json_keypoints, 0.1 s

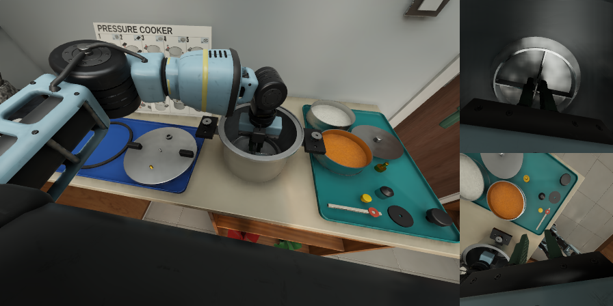R 400 -304 266, 1 -1 -100, -74 -67 -1, 33. L 503 -12 27, 0 0 -100, 0 -100 0, 14. Base. Camera 178 13 423, 59 11 -80, 18 -98 0
{"right": {"points": [398.7, -303.0, 385.8, 419.7, -285.8, 266.0, 380.7, -321.5, 265.7]}, "left": {"points": [503.5, -12.2, 147.3, 503.1, -29.0, 27.3, 503.0, 5.2, 27.4]}, "base": [0.0, 0.0, 0.000]}

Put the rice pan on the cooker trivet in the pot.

{"right": {"points": [423.3, -304.6, 365.8, 438.4, -293.6, 246.0, 411.4, -317.0, 245.7]}, "left": {"points": [503.6, -13.3, 180.3, 503.3, -30.0, 60.3, 503.2, 4.2, 60.4]}, "base": [-0.1, 0.2, 0.000]}
